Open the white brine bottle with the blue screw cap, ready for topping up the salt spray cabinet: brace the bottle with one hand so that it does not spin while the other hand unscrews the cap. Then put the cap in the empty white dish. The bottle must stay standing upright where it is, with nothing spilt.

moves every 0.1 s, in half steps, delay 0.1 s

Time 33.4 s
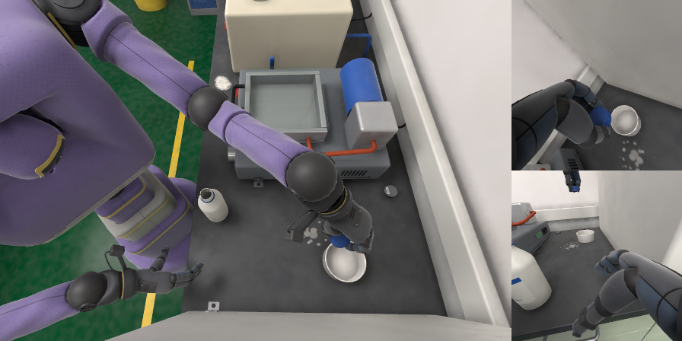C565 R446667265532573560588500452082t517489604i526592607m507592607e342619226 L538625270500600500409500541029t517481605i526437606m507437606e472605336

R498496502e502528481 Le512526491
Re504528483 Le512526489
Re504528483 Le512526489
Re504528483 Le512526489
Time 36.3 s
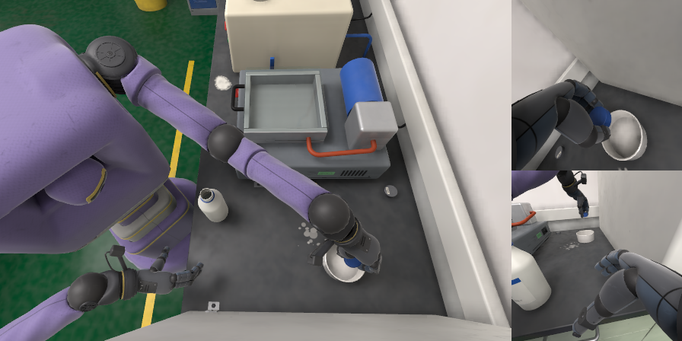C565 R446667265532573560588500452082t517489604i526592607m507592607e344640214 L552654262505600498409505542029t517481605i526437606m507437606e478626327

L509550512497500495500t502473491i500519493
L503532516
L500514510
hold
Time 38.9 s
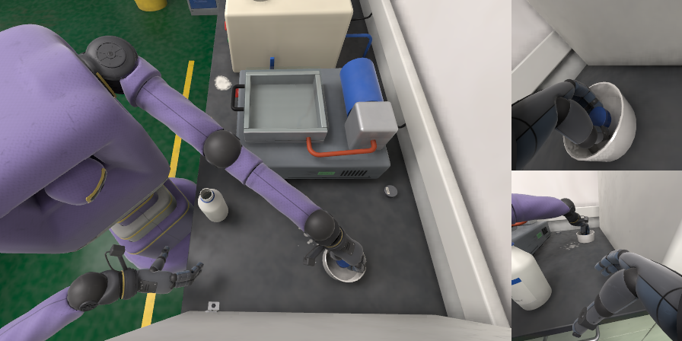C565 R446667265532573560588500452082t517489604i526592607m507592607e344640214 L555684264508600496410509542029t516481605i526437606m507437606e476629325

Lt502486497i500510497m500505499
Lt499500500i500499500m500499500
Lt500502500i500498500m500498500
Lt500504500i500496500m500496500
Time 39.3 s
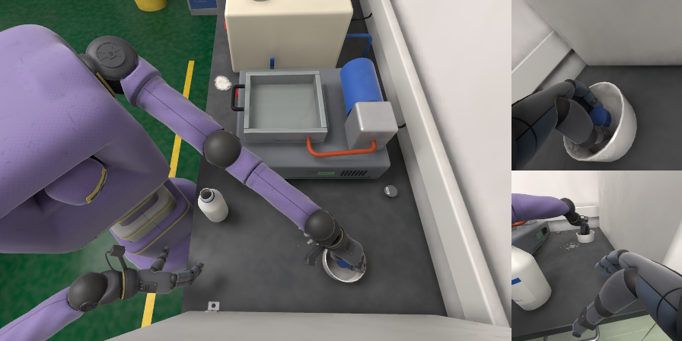C565 R446667265532573560588500452082t517489604i526592607m507592607e344640214 L555684264508600496410509542031t516482605i526435607m507435607e476629325

Lt500510500i500492500m500492500
Lt500511500i500492500m500492500
Lt501511500i500496500m500495500
Lt501508500i500499500m500497500
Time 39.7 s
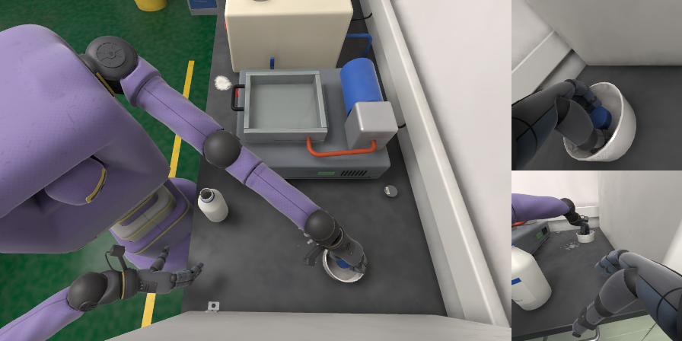C565 R446667265532573560588500452082t517489604i526592607m507592607e344640214 L555684264508600496410509542045t516489605i526428607m507428607e476629325

L495492505t501506500i500501500
L495478505
L497456505
L497436503t500498501m500500499
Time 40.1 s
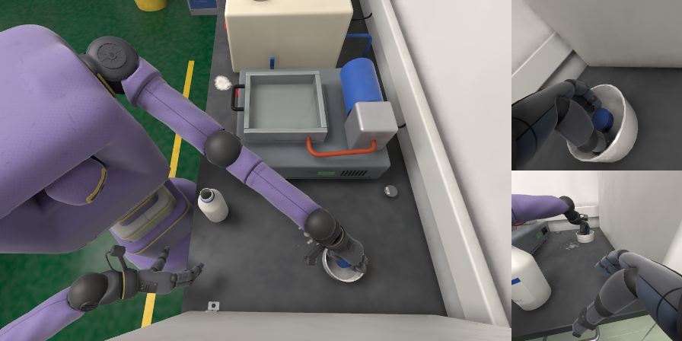C565 R446667265532573560588500452082t517489604i526592607m507592607e344640214 L555682264508600496410509542052t517495605i526428607m507428607e476631327

L496424501500500498500t500496501m500501500
L498418500501500496500t500495500
L503414495501498494500
L508410490502498491500
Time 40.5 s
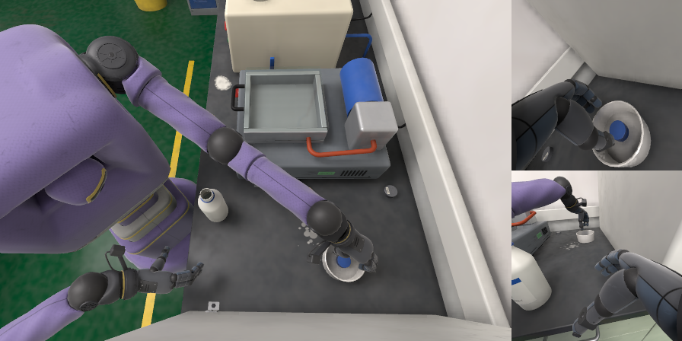C565 R446667265532573560588500452082t517489604i526592607m507592607e344640214 L556666263510599496410511542047t517492606i526429607m507429607e477631329

L510416488502498491500
L508434490501496494500
L505456493501498494500
L500480498
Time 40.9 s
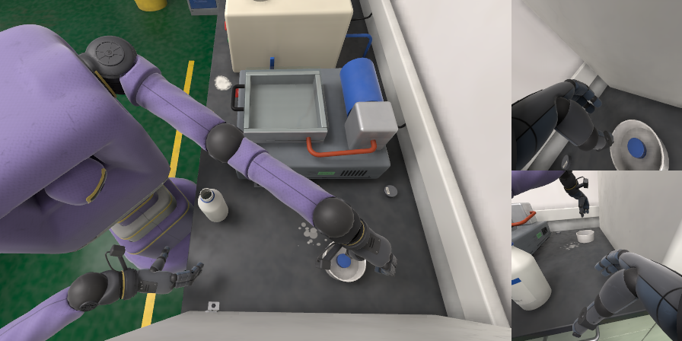C565 R446667265532573560588500452082t517489604i526592607m507592607e344640214 L558650261516599497410516540046t517490605i526429607m507429607e478622326

hold
hold
L497496503
hold
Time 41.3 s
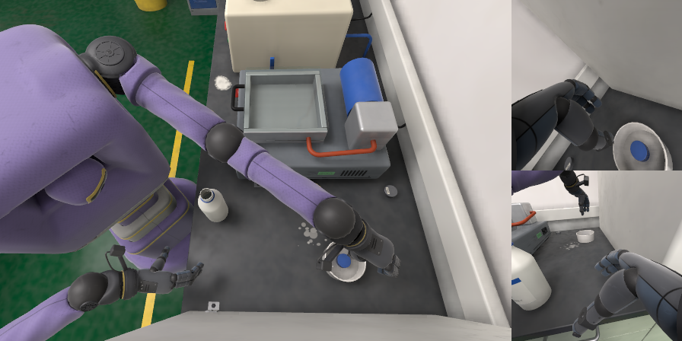C565 R446667265532573560588500452082t517489604i526592607m507592607e344640214 L559649260517599497410516540046t517490605i526429607m507429607e478621325

hold
hold
hold
hold
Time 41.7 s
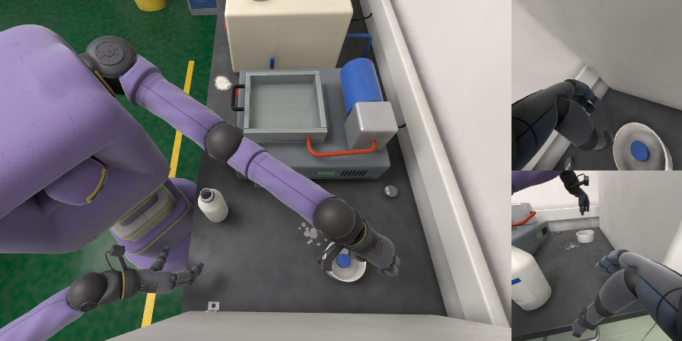C565 R446667265532573560588500452082t517489604i526592607m507592607e344640214 L559649260517599497410516540046t517490605i526429607m507429607e478621325

done
